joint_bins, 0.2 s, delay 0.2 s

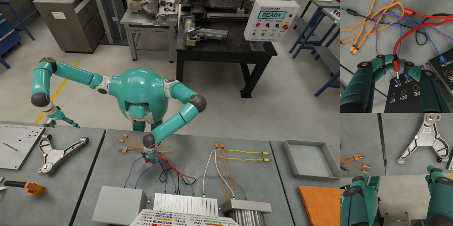R joints 4 127 21 107 -52 90 -63, 346 -380 1145, -1 -1 -100, 0 -100 1, 126, tips 0 -75 146, 12 74 147, -12 74 147. L joints 127 58 -114 106 -61 58 106, 455 122 1002, 3 -12 -99, 67 74 -7, 9, tips 0 13 145, 12 -13 146, -12 -13 147. Torso joints 473. Base. Camera 815 285 1972, -59 -5 -80, -8 100 0

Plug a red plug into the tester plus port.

127 129 129 128 129 127 128 255 128 128 128 128 128 128 128 128 128 120 97 126 92 135 125 166 0 128 128 128 128 128 128 128 128 128 128 128 128 128
